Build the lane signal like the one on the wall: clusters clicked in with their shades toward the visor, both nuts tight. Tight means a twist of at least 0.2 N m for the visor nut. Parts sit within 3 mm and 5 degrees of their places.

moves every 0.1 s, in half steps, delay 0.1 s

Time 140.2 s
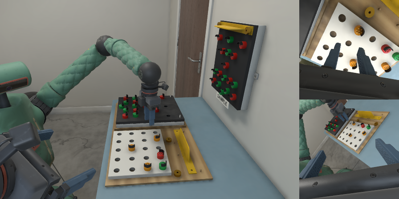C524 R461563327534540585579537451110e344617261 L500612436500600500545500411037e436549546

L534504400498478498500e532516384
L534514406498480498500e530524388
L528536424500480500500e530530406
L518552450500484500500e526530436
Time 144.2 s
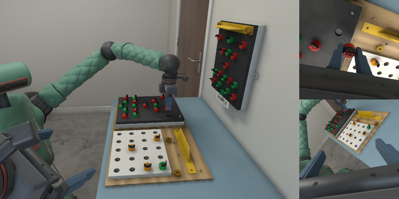C524 R461563328534540585579537451110e344617261 L522611472500600499515499401026e437561566

L500500518
hold
hold
L500528502500504500500
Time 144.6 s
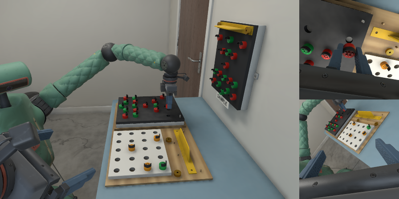C524 R461563327534540585578537451110e344617261 L523613478500600500510500400026e436563570

L500554502498506500500e518526500
L500554502
L498532500
L496524500
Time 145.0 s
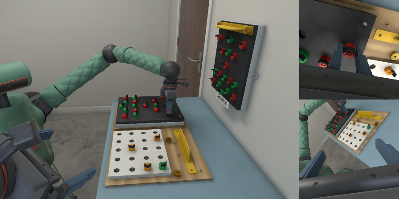C524 R461563328534540585579537451110e344617261 L524622478500600500507500400026e437566571

L498528502
L498526502500502500500
L498528502
hold
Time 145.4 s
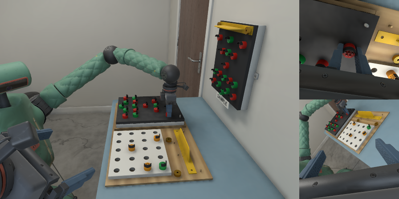C524 R461563327534540585579537451110e344617261 L524625478500600500507500400026e438567572

hold
L496514502
L496500502e504498490
L496496502
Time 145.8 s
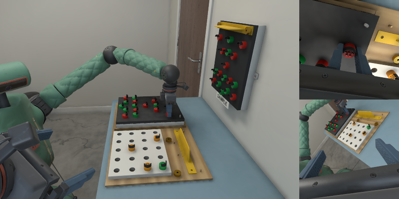C524 R461563327534540585579537451110e345617261 L524625478501600500507500400026e438568572

L496492502
L496492502500500500500
hold
hold
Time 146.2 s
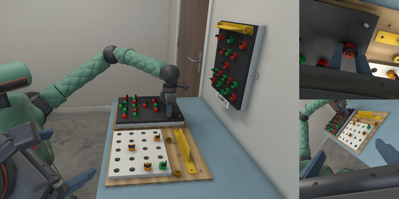C524 R461563327534540585578537451110e344617261 L524625478500600500507500400026e438567572

hold
L496492502500500500511
L496494502
hold
hold
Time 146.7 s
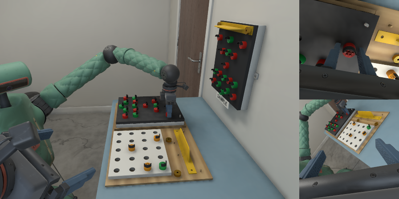C524 R461563327534540585579537451110e344617261 L524624478501600500507500400037e438567572

L500498500
L500490500
L498456502
L496424496500502500500
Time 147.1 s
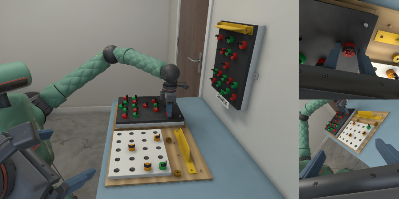C524 R461563327534540585578537451110e344617261 L524623478500600500507500400037e438566571

L492432460500510500500e510480454
L486462420500518500500e524486432
L484488394500524500500e534496420
L484496392500526500500e534502420
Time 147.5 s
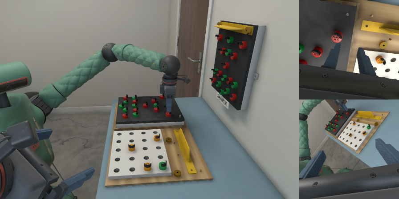C524 R461563327534540585578537451110e344617261 L522612467500600500498500400037e438562564

L484498392500526500500e536506416
L482496394500524500500e534508414
L480496392500524500500e532508410
L482498392500524500500e530510406
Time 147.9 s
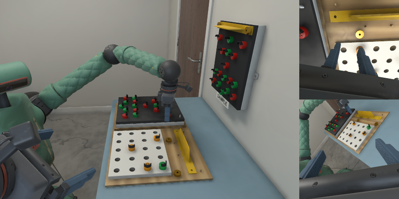C524 R461563327534540585579537451110e344617261 L519612444500600500480500402037e444562549

L482496390498524498500e528512404
L484498390498524498500e526516402
L484498394500526500500e522516400
L482498392500526500500e520518394
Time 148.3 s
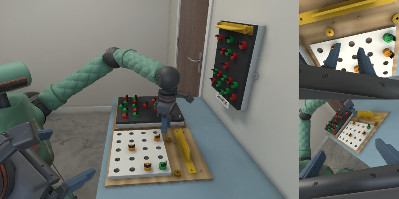C524 R461563327534540585579537451110e344617261 L516612420500600500463500407037e448562531

L482504394498524500500e518522396
L482514396498524500500
L488536420500522498500
L490554444500520498500
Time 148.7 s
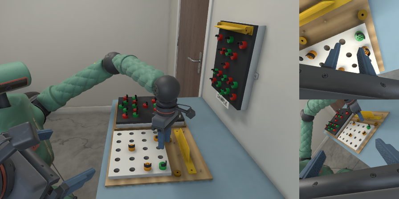C524 R461563327534540585579537451110e344617261 L512614398500600500447500415037e451565512

L496538476498512500500
L498512494
hold
hold
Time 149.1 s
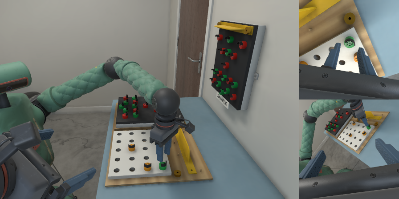C524 R461563328534540585579537451110e345617261 L512621393500600500441500419037e453570507

hold
hold
L498528502500496500500
L496554502500492500500e512524490
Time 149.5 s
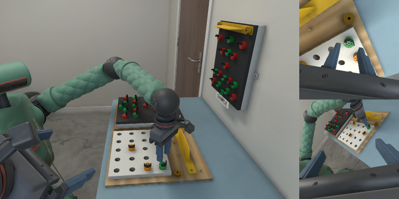C524 R461563327534540585579537451110e344617261 L512622393500600500441500419037e453570507

L498556502
L498534502
L498516502
hold
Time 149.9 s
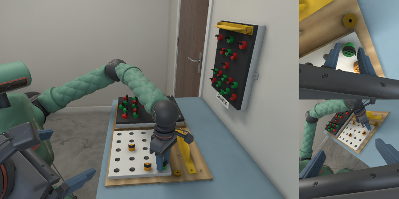C524 R461563327534540585579537451110e344617261 L512632393500600500444500417037e455573507

hold
L498496502500500498477
hold
L498496502500500500500
hold
